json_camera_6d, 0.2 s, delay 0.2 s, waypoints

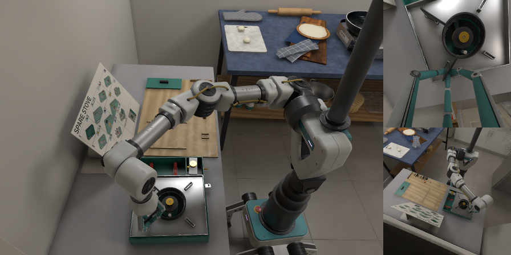R -142 309 857, -3 64 77, 74 54 -41, 0, tips 0 -8 199, 4 4 199, -4 4 199. Base. Camera 963, 4 -66 -75
{"arm": {"position": [-0.142, 0.309, 0.857], "rotation": [0.677, -0.551, 0.487, 0.735, 0.538, -0.413], "gripper": 0.000, "thumb": [0.000, -0.008, 0.199], "index": [0.004, 0.004, 0.199], "middle": [-0.004, 0.004, 0.199]}, "base": [0.000, 0.000, 0.000]}

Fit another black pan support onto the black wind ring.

{"arm": {"position": [-0.150, 0.281, 0.881], "rotation": [0.694, -0.539, 0.477, 0.719, 0.549, -0.425], "gripper": 0.008, "thumb": [0.000, 0.007, 0.194], "index": [-0.011, -0.006, 0.192], "middle": [0.011, -0.006, 0.191]}, "base": [-0.001, 0.018, 0.020]}
